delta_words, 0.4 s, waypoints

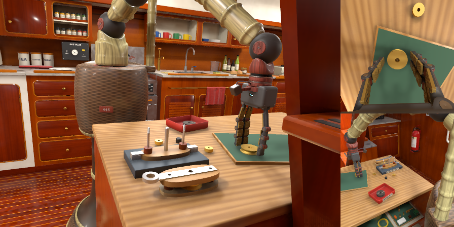R 257 250 655, 0 100 0, -39 0 92, 70. Base. Camera 285, 1 25 97, 100 -6 0

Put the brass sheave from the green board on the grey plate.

R down 4 tipaway 0 close 24 B500500500
